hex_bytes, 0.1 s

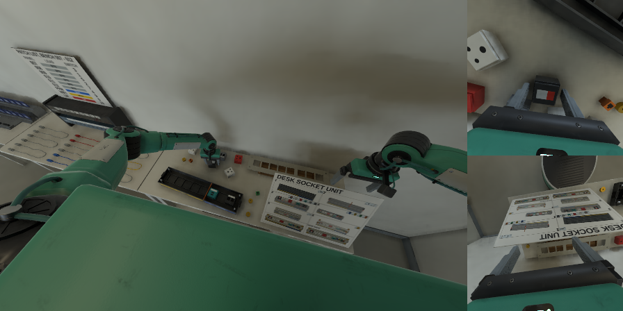R 417 513 229, 0 100 -1, -97 0 24, 110. L -134 830 520, 0 100 0, -100 0 9, 66. Base. Head 14 55. Camera 856, 0 82 57, 100 0 0

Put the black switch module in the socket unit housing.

8008008008008008000008028077FE81B8037FFC3C800800800800800
